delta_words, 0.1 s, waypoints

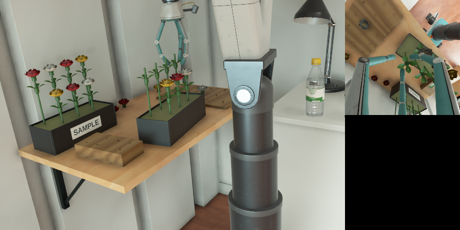R -14 288 1322, 0 100 0, -36 0 -93, 46, tips 0 -29 199, 25 15 199, -26 14 200. Base. Camera 498, -4 35 94, 99 10 0

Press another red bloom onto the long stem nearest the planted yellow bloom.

R left 1 up 4 ccw 5 close 1i501500500m499500500 B500500500
